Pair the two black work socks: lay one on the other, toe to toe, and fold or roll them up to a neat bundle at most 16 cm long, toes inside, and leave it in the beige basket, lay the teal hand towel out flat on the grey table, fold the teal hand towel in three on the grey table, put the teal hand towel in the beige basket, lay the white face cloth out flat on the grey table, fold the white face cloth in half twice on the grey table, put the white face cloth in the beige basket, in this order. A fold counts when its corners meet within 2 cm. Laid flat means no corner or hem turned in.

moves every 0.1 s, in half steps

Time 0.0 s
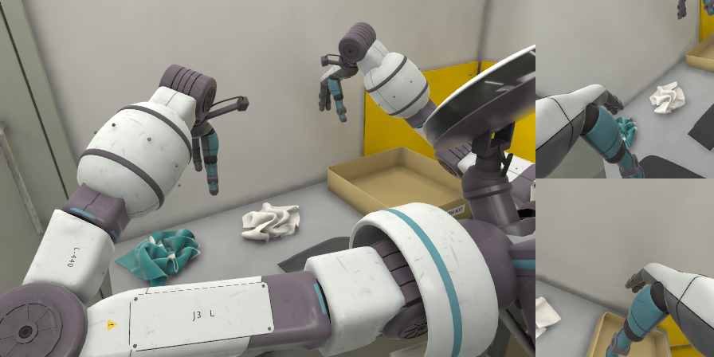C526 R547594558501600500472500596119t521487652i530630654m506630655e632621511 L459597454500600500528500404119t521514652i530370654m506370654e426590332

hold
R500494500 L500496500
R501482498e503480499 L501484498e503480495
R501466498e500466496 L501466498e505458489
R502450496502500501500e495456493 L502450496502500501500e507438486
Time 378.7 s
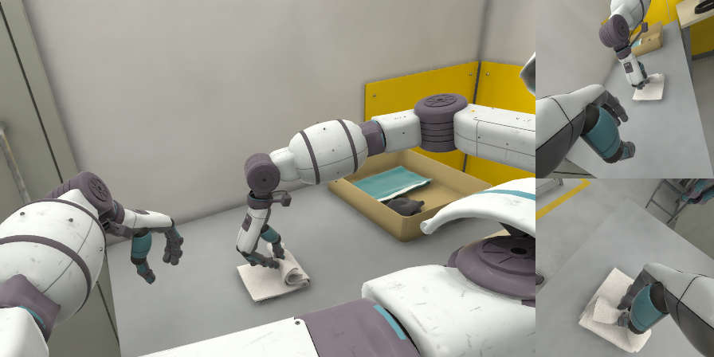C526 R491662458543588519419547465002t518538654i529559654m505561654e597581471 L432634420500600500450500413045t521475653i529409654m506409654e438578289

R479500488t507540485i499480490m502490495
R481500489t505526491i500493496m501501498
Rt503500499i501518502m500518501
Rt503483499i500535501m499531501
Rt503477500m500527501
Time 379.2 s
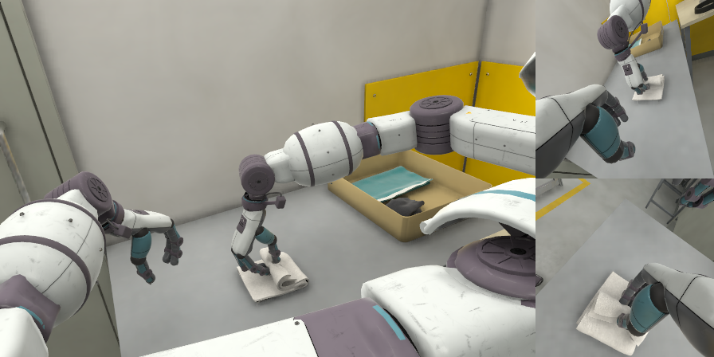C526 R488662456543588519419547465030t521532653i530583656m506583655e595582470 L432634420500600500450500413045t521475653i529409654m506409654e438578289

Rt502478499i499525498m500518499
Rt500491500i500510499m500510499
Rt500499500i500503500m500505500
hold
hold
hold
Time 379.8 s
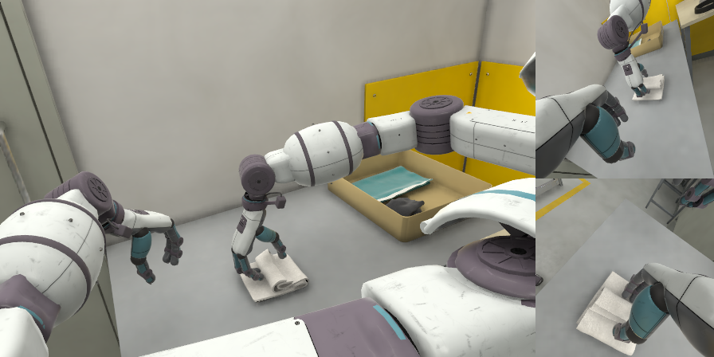C526 R488662456543588519419547465058t522519653i530597655m506597655e595581470 L432634420500600500450500413045t521475653i529409654m506409654e438578289

R501502498496502507500e516498508
R501502498492502516500
R503504499489500526500
R505506498487500531500
R505508498485500535500
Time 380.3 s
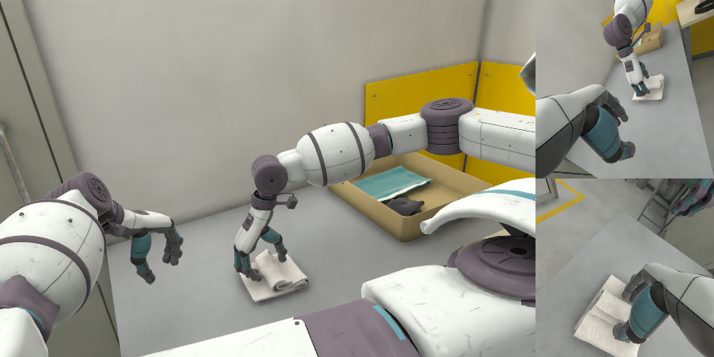C526 R488663455529595513413532463058t522519653i530597655m506597655e604585474 L432634420500600500450500413045t521475653i529409654m506409654e438578289

R505506498482500536500
R504508497483500534500e575552519
R500508496484500532500e563548513
R482504487489500523500
R461502479494500513500
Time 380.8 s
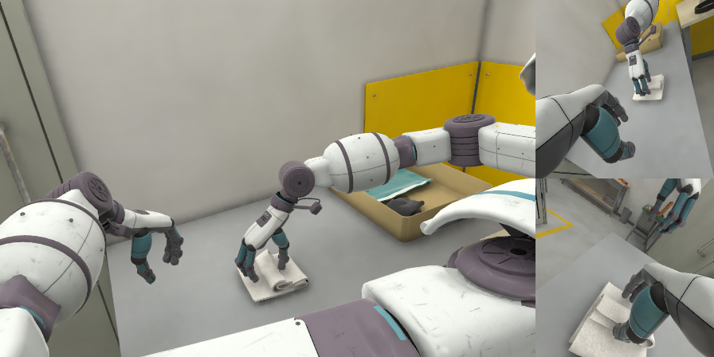C526 R487665454503600501408503460058t522519653i530597655m506597655e619597478 L432634420500600500450500413045t521475653i529409654m506409654e438578289

R443500470
R437500469
R436498467e435494477
R442494469
R452470474
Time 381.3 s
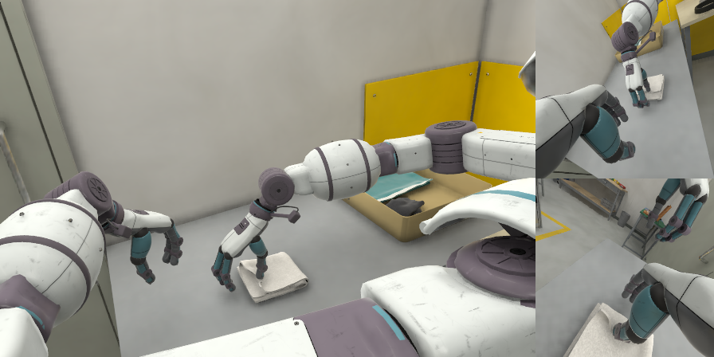C526 R471665446501600500408500460058t522519653i530597655m506597655e605598473 L432634420500600500450500413045t521475653i529409654m506409654e438578289

R471448486500500504500t500503500i500498500m500498500
R518444513497502510500t500506500i500495500m500495500
R568462538495502515500i500495500m500495500e600502538
R602476556490502520500t500503500i500498500m500499500e633520543
R607484559489500522500t500511498i500493499m500497499e643530535
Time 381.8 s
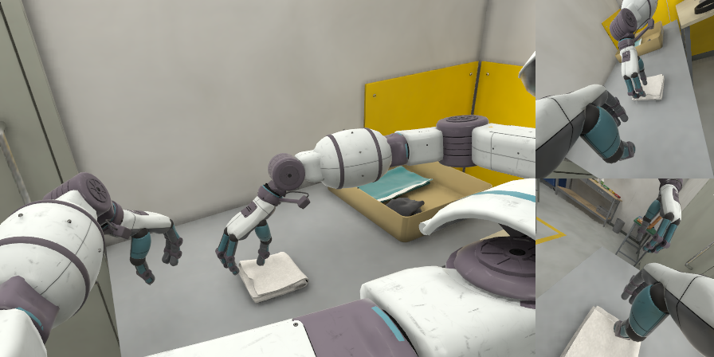C526 R475655448493600498408493461048t522524653i530593655m506593655e618596477 L432634419500600500450500413045t521475653i529409654m506409654e438578289

R606490556489500522500t499499500i500499500m500499500e642540523
R601490554490500520500t500506499i500494499m500496499e634540512
R586492547490500515500t500495501i500502500m500499500e610536503
R567494535492500512500
R537496520m500501501
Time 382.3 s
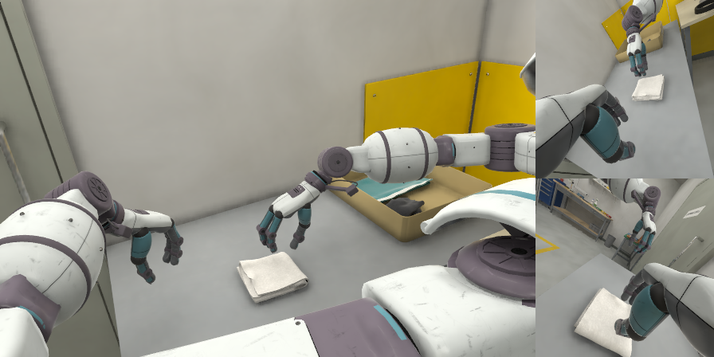C526 R500651462475596490411473463043t522526653i530590654m506590654e648605480 L432633420500600500450500413045t521475653i529409654m506409654e438578289

hold
hold
hold
hold
R504518500
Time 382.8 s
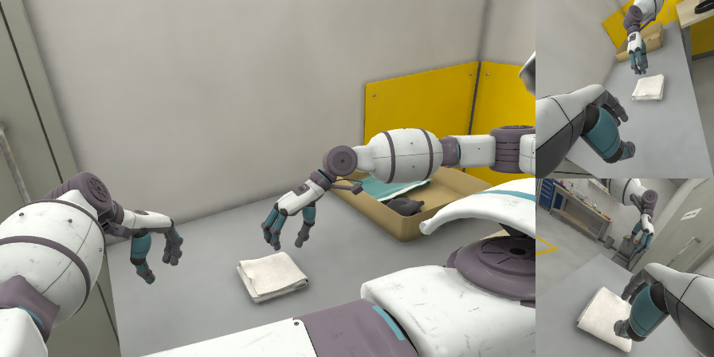C526 R502651462475596489411472463046t522525653i530591654m506591655e650606480 L432634420500600500450500413045t521475653i529409654m506409654e438578289

R506538501500498500500
R506558501
R504562502500498500500e503530490
R504560500e502528492
R502550501e502524492
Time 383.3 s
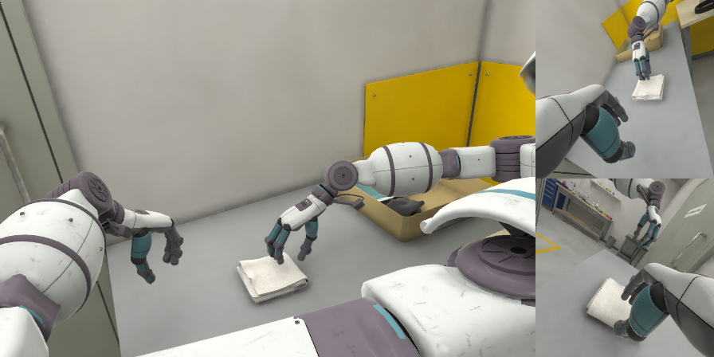C526 R503664463475596489412472462046t522525653i530591654m506591655e651613478 L432634420500600500450500413045t521475653i529409654m506409654e438578289

R502538501e499520493
R500524500e500512496
R500512500e501506498
Re500502500
hold
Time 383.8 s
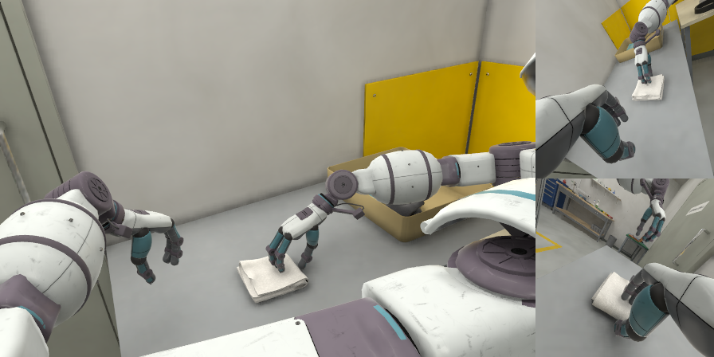C526 R503669463475596489412473462045t522525653i530591654m506591655e650616477 L432634420500600500450500413045t521475653i529409654m506409654e438578289

Rt499499500
hold
R500504500
R500506500
R500508500
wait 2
R496508498t500502500i500498500m500496499
R495508497500500500500t500504500i500496500m500494499
R495508497
R495508497501500498500i500496500m500496500
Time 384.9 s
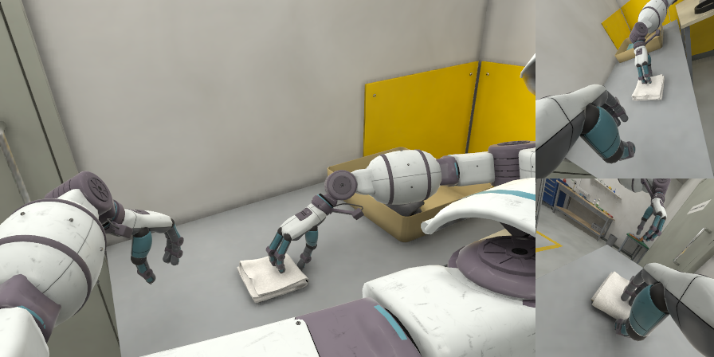C526 R503670463476596489412474462038t522529653i530588654m506587654e650615477 L432634420500600500450500413045t521475653i529409654m506409654e438578289

R495506497t500502500i500496500m500496500
R495506497t500502500i500496500m500496500
R495506497500500500500t500503500i500496500m500496500
R495506497501500498500i500496500m500496500
R495506497t499503500i500496500m500496500
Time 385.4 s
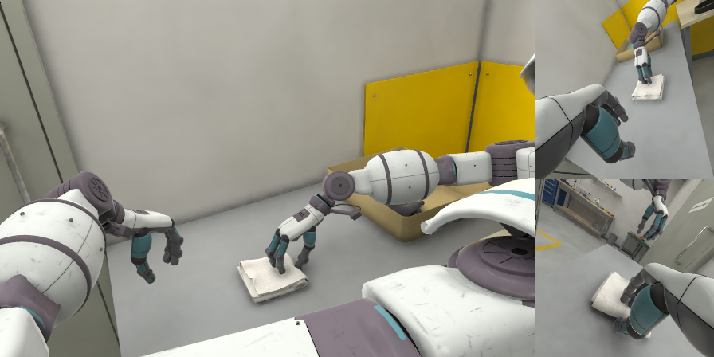C526 R502670462477597490411475461030t522532653i530583654m506582654e648615477 L432634420500600500450500413045t521475653i529409654m506409654e438578289

R495506497501500498500t499503500i500496500m500495500
R496506498501500498500i500495500m500495500
R496506498t500504500i500495500m500495500
R496508498501500498500i500495500m500495500
R496508498t500505500i500494500m500494500
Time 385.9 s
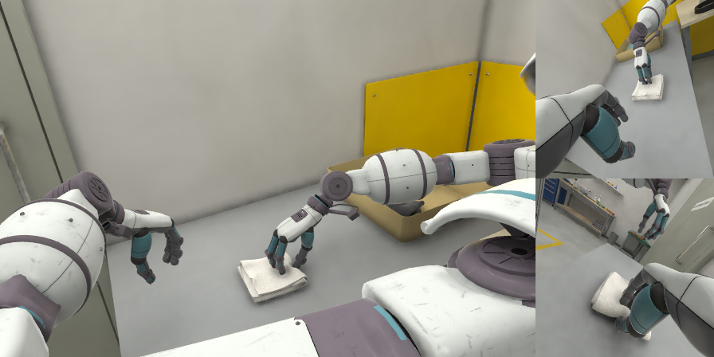C526 R501670462478597491411476461024t521533653i530578655m506577655e646614477 L432634420500600500450500413045t521475653i529409654m506409654e438578289

R496508498502500496500t500505500i500494499m500494499
R496508498t500505500i500493499m500494499
R496508498t500505500i500493499m500499499
R496510498500500496500t501506500
Rt501508498i500495498m500497499
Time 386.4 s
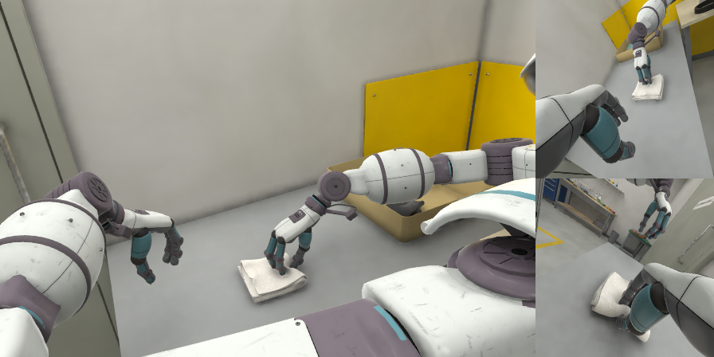C526 R500670461480598492411478461016t520537654i530573655m506574654e645613478 L432634420500600500450500413045t521475653i529409654m506409654e438578289

Rt503520494i500487495m500491498
Rt504530488i499479491m501488496
R502506501t504531487i499478491m501488495
R502498501t504530488
R502490501
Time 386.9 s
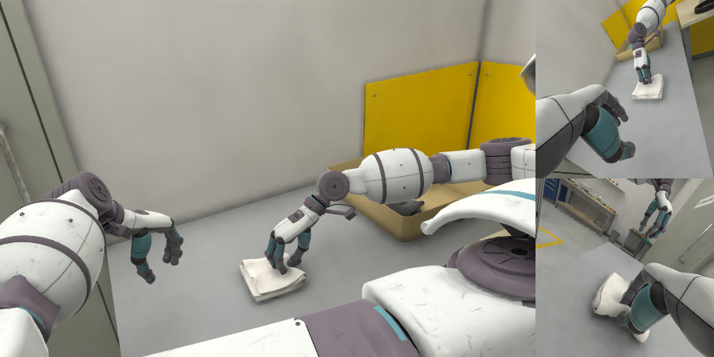C526 R500670461481598492410479461005t520543652i528569653m506569653e644613478 L432634420500600500450500413045t521475653i529409654m506409654e438578289

R501482503t505530488i501480492m500490496
R499478502m500490496e500482504
R500484500t505531488i500480492m500489496e500484504
Ri499480491
Rt505532487i499479491m501489495
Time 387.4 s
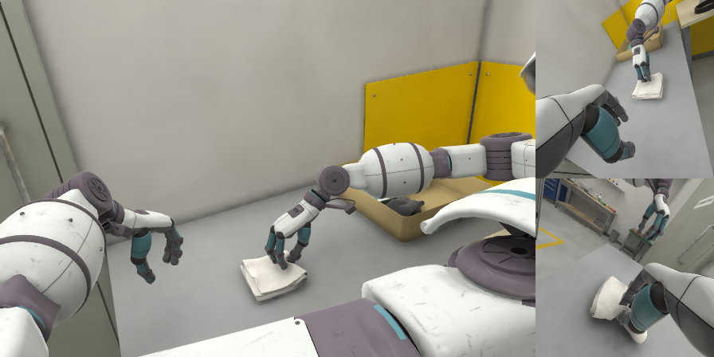C526 R500666461481598492410479461004t519543652i529568654m505568654e644610479 L432634420500600500450500413045t521475653i529409654m506409654e438578289

Rm501489495
hold
Rt506533487i501479491
Rm502489495
R498494499501500498500i502478491
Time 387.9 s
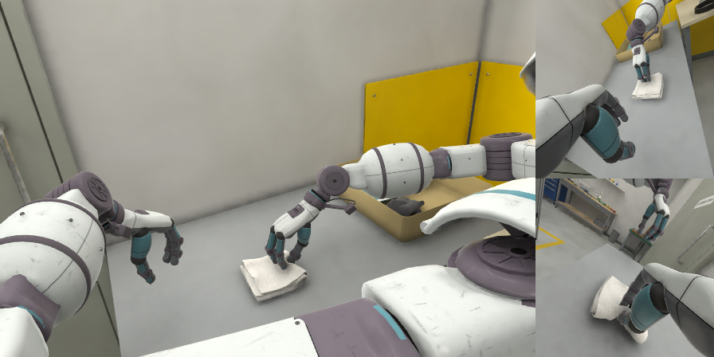C526 R500666461481598492410479461004t519543653i526567654m505567654e644610479 L432634420500600500450500413045t521475653i529409654m506409654e438578289

R493484496504500491500m502488495
R485470495509498482500
R476456490513498473500t507535486
R474446489514500467500
R473438487516500463500i502479491e408398502
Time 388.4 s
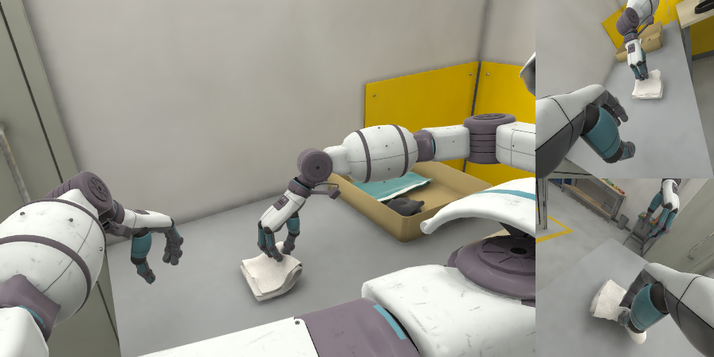C526 R496657460501600500408501460003t519542653i527566654m507566654e633597480 L432634420500600500450500413045t521475653i529409654m506409654e438578289

R475434488518500464500m500489495
R474426489518500464500i500479490
R474422489516500463500t504537485i495481491m500488494
R474418489516500463500e402406468
R475418488518500464500i496480491e406408461
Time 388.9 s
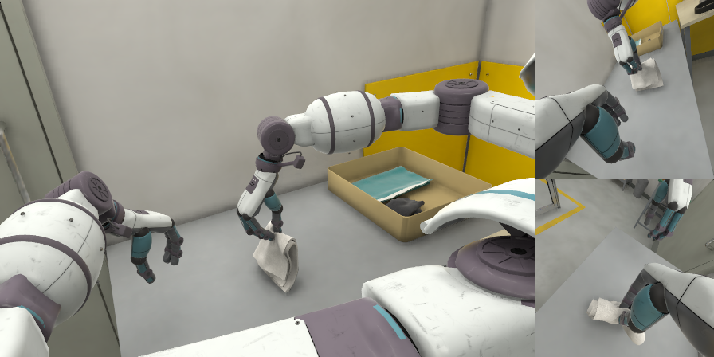C526 R491638458531594513414534462003t517541653i525564654m505564654e609574476 L432634420500600500450500413045t521475653i529409654m506409654e438578289

R477418489518498464500e403418453
R478426489514498467500m501489495e411430450
R481440493511500472500e424450454
R487458496510500480500t506539485e445478466
R493478496505500489500t506539484
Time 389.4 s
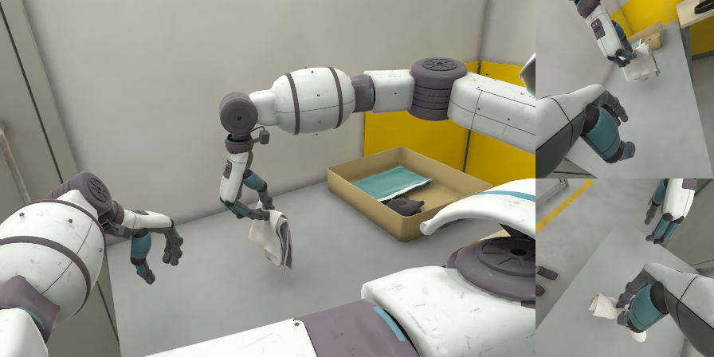C526 R488622456551583522424556467002t520540654i533562654m505564653e590559466 L432634419500600500450500413045t521475653i529409654m506409654e438578289

hold
Rt506540484i495481491m502489495
hold
hold
hold
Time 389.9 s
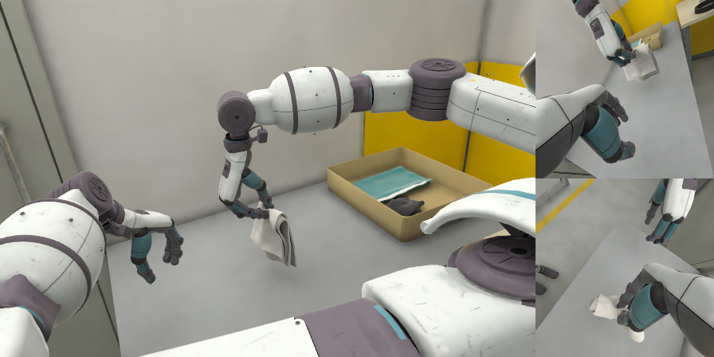C526 R488621456552582523425557467002t520541654i532563654m507564654e589559465 L432634420500600500450500413045t521475653i529409654m506409654e438578289

hold
R499502502i497480490
hold
hold
hold
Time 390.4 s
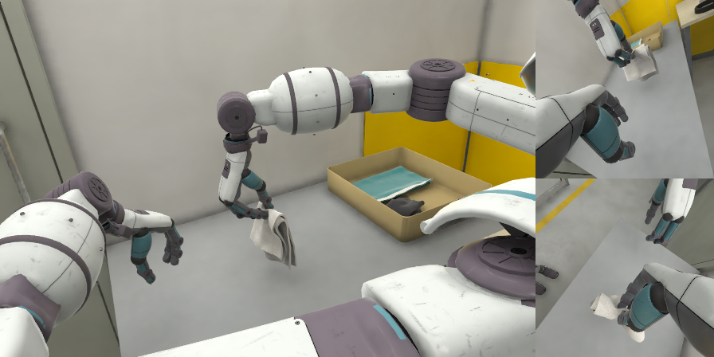C526 R487622456552582523425557467002t519541654i530563654m507564654e589559465 L432634420500600500450500413045t521475653i529409654m506409654e438578289

Ri499479490
hold
hold
hold
hold
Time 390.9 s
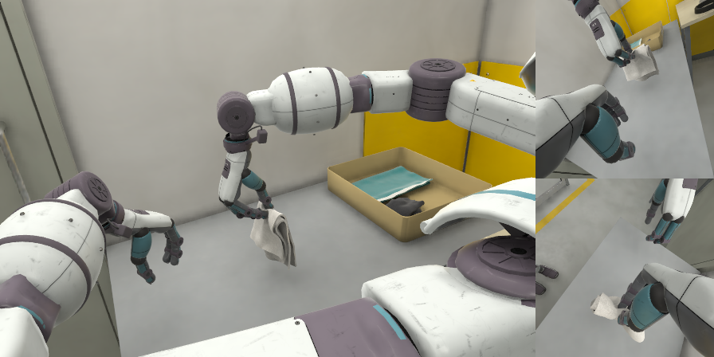C526 R487622456552582523425557467002t519541654i529563654m507564654e589559465 L432634420500600500450500413045t521475653i529409654m506409654e438578289

hold
hold
hold
hold
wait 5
R517494520501500498500 L513498511500502500500
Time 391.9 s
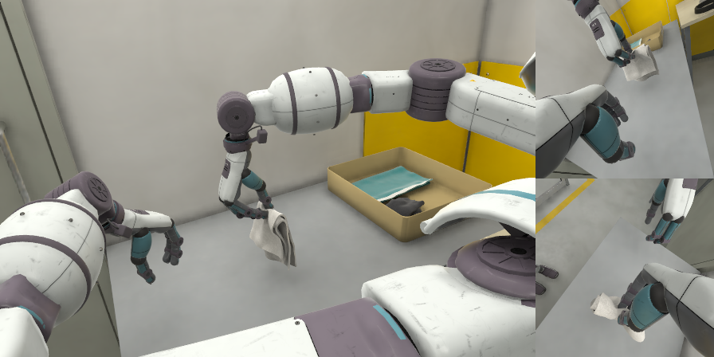C526 R487622456552582523425557467002t519541654i529563654m507564654e589559465 L432634420500600500450500413045t521475653i529409654m506409654e438578289

R535490542502500496500 L527494522
R555482569503502495500 L547490536e492496530
R568480584503502495500e556484527 L556486545500502500500e492494534
R575476592503502495500e562482528 L561486548500504500500e491496540
R576476591503502495500e561484525 L561488548e491502545
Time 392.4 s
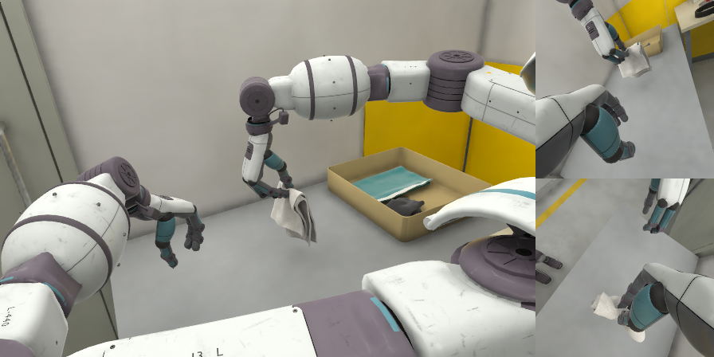C526 R503617475556580524426560469002t519541654i529563654m507564654e601557471 L445631430500600500448500415045t521475653i529409654m506409654e437577296

R574476590504504493500e558486522 L559488547500502500500e492500543
R572476589504504493500t507540484e556486518 L559486547500502500500
R571478591502502492500e550490516 L559486547500502500500
R573478592502502492500m500488495e547490514 L563488549500504500500
R575482592504502493500e549490513 L566490552
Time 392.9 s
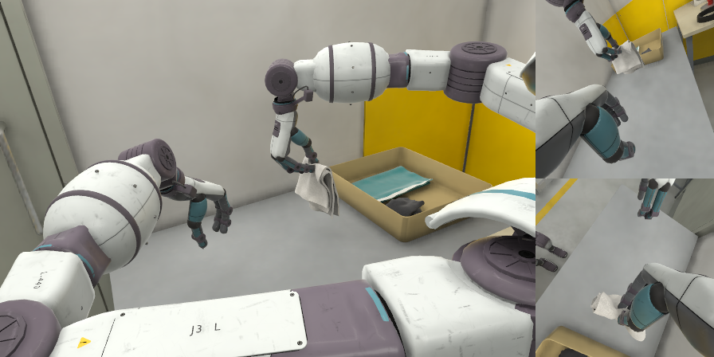C526 R522611497560576523429565472002t519541654i529563654m507564654e615554476 L460628441500600499446499416045t521475653i529409654m506409654e435577308

R575482592503502495500e548488512 L568488556
R575490592503502495500e546496511 L573490560500502500500
R574488594503502495500e545498509 L578488567502504501500
R577498593503502495500i500479490e538502510 L586496571501504498500
R575498592502502496500e539500508 L588494574501504498500
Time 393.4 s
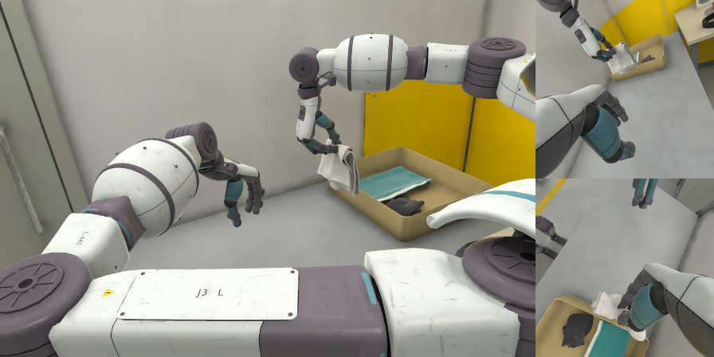C526 R540608518563574523431567474002t519540654i529563654m507563654e627553479 L477626456500600499444499417045t521475653i529409654m506409654e435577327

R575500592502502496500e535500506 L590494575500504500500
R576502591502502496500 L592496576502504501500
R577500593 L591494578502504501500
R575506592502502496500 L592500576e524498601
R575504592503502495500e512504503 L591496578502504501500e528492598
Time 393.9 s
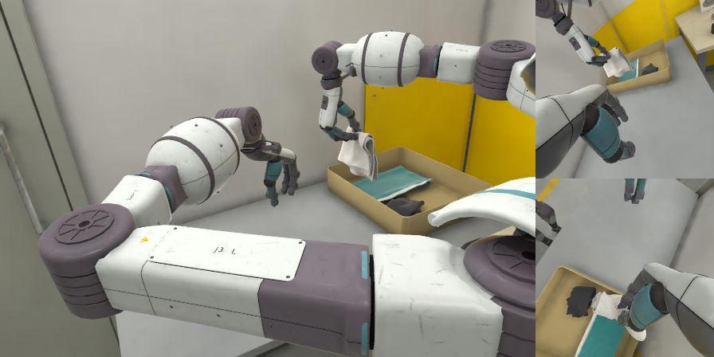C526 R562609544565573522432569476002t519540654i529562654m507563654e634555481 L503625477500600499441499419045t521475653i529409654m506409654e439576352

R572506589e506504501 L589496577503504499500e534492599
R561518575504500497500e504510502 L583494572e536494591
R546540556504500497500 L573496565e535496579
R526560533 L557498552500502500500e532498567
R510568516 L542500543e526498551
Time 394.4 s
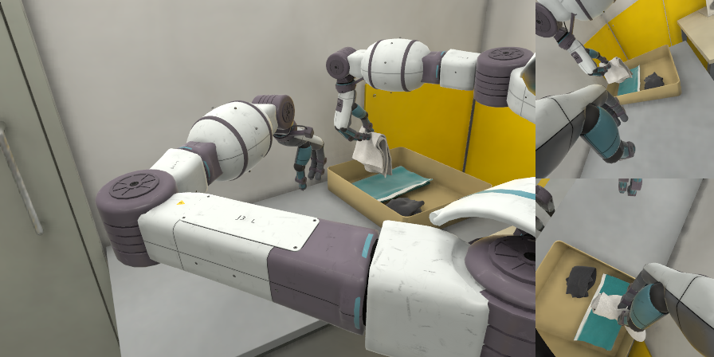C526 R574618559567571522433570477002t519540654i529562654m507563654e635559482 L522624493500600499439499420045t521475653i529409654m506409654e448574374

R501570503 L532502534
R500568500 L528500529
R509564500501500503500 L521500521
R522562506498500508500 L514498513
R537554511496500513500 L508500506
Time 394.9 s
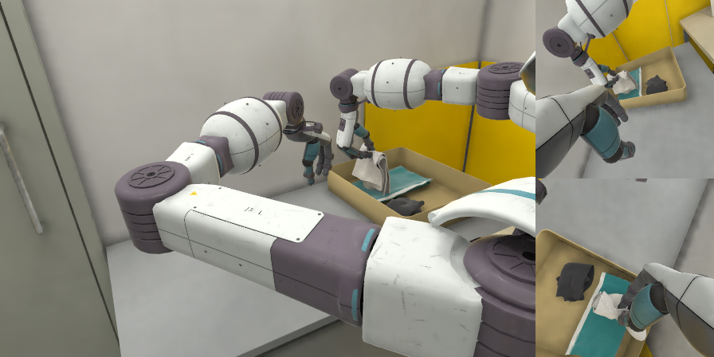C526 R577634560565573522431568477002t518540654i529562654m507563654e638568483 L527624499500600499439499420045t521475653i529409654m506409654e453574382

R544550515494500517500
R549542517493500523500e566526506
R550540516490500529500m500488494e572528504
R554534517488500534500e575532501
R556534518486500538500e575538497
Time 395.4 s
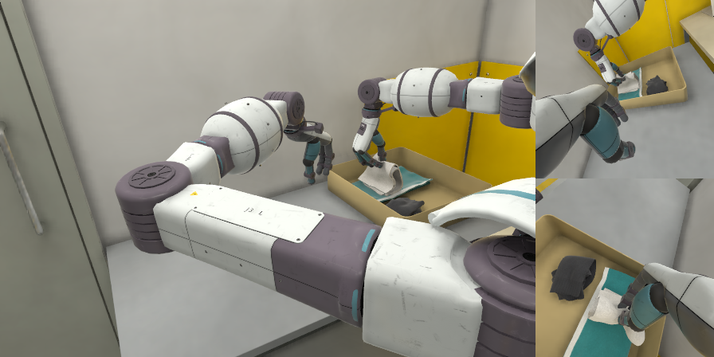C526 R588645564546588515417548472002t518541654i529563654m505563654e654576484 L527624499500600500439500420045t521475653i529409654m506409654e453574382

R555534520487500540500i500478490
R551534518487500540500
R548532517487500540500t508540484
R546532516486502538500i500477489
R548534517486502538500m502487493
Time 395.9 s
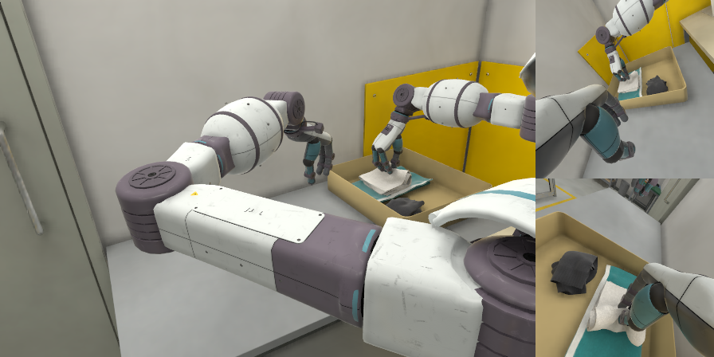C526 R599654568513599505406514468002t518542654i529564655m504564655e668587482 L527624499500600500439500420045t521475653i529409654m506409654e453575382

R546532516486500538500t508540484
R540530513489500532500i499476489
R530522510492500525500m503486493
R517514506496500513500
R505504503
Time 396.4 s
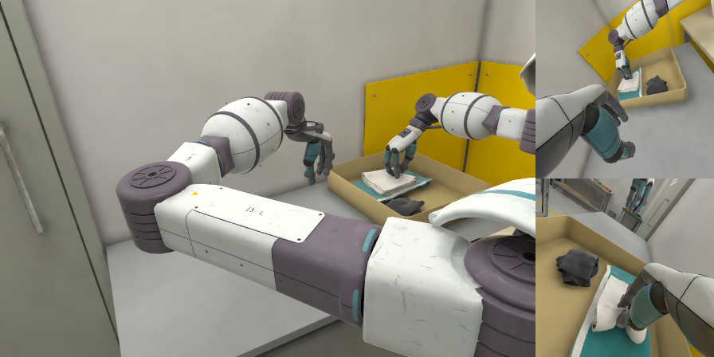C526 R606660570491600497406491468001t518543654i530564655m505565656e670596480 L527624499500600500439500420045t521475653i529409654m506409654e453575382

hold
hold
hold
R507500504500498500500
R513500504500494500500
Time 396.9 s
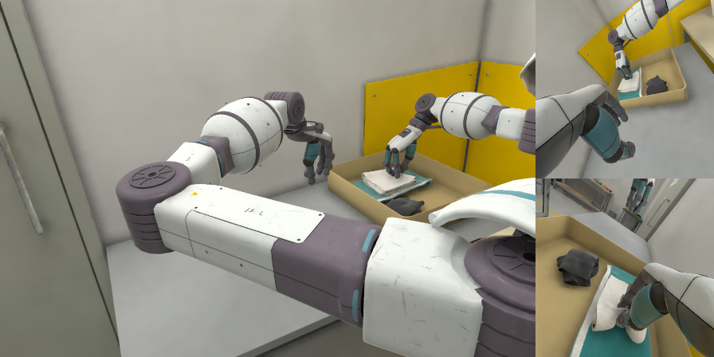C526 R607659570491600497406491467001t519543654i530564655m506565656e669596481 L527624499500600500439500420045t521475653i529409654m506409654e453575382

R517500506500492500500
R515500505500492500500
R511500505
hold
hold
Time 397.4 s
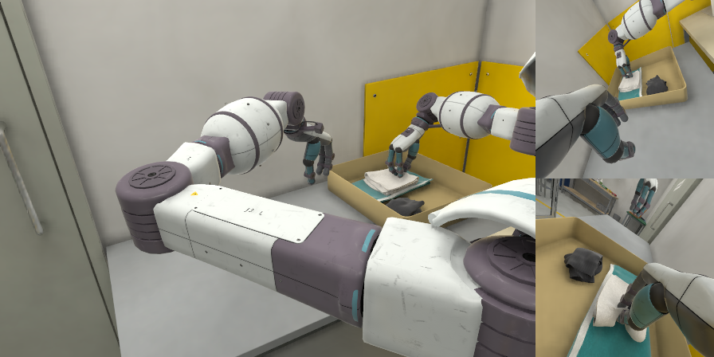C526 R610660571491600497407491463001t519543654i530564655m506565656e664596481 L527624499500600499439500420045t521475653i529409654m506409654e453575382

hold
hold
hold
R503498499
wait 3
R504502500498504499500
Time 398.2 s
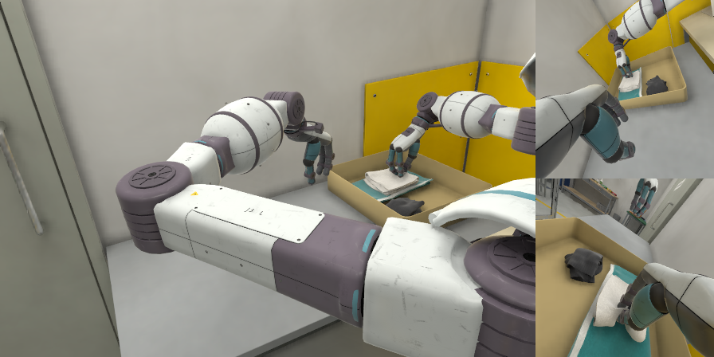C526 R610659571491600497407491463001t519543654i530564655m506565656e665596481 L527624499500600500439500420045t521475653i529409654m506409654e453575382

R511502501498508499500
R515502501500510500500e535496497
R515502501500508500500
R511500501
hold
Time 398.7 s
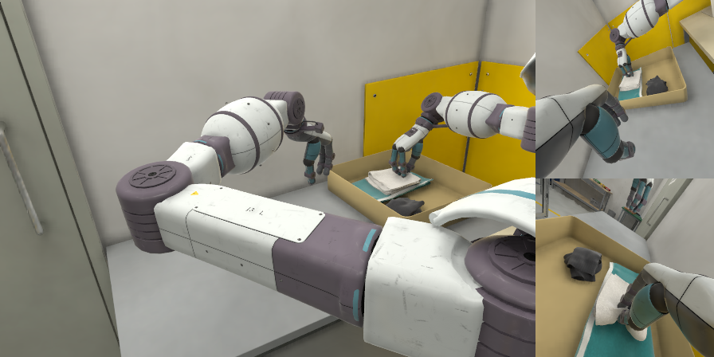C526 R613660571492600497405491469001t518543654i530564655m506565656e670595480 L527624499500600500439500420045t521475653i529409654m506409654e453574382

R499500502502502501500
L499500502
R503500499500500500500
hold
hold
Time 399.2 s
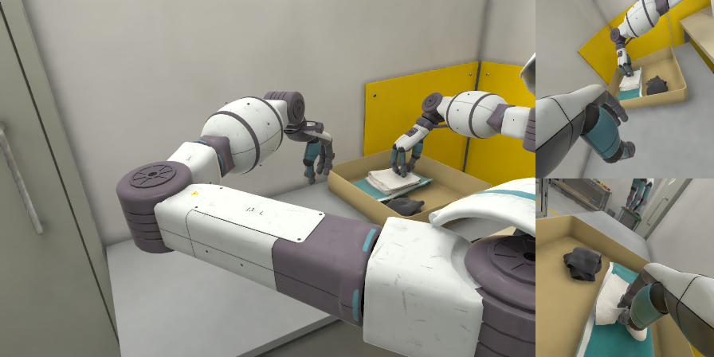C526 R613660571492600497405491469001t518543654i530564655m506565656e671595480 L527624499500600499439500420045t521475653i529409654m506409654e453574382

hold
hold
R502506501497500505500
R502512501497500512500t507539484
R502512501t506529489i499485493m501492495
Rt504510496i499502498m500504497
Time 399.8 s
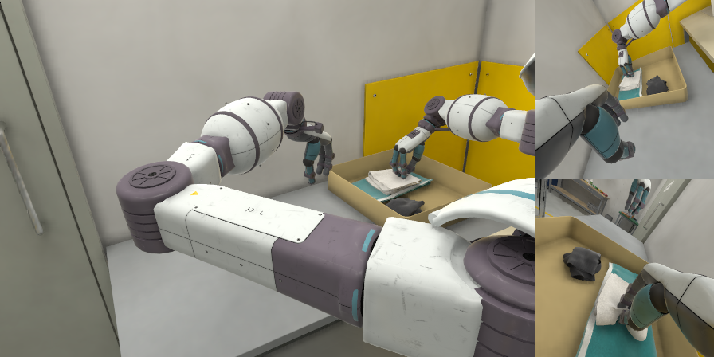C526 R613661572487599496406486470002t519543654i531565655m506566656e670597480 L527624500500600499439500420045t521475653i529409654m506409654e453575382

Rt503497499i499513500m500513499
Rt503494500i499517501m500512499
Rt503492500i500511499m500510500
Rt502494500m500504500
Rt500499500i500499499m501500500
